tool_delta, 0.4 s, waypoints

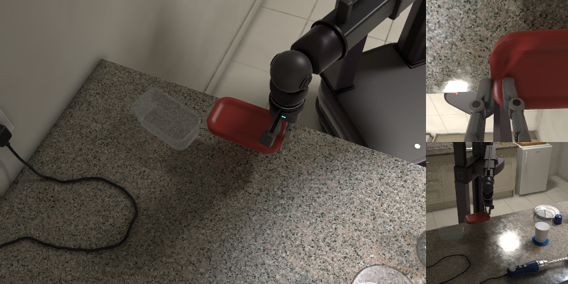R 104 876 549, 0 100 0, -91 0 42, 11. Camera 983, -4 86 51, 100 5 0

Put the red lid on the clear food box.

R537657497487514525496
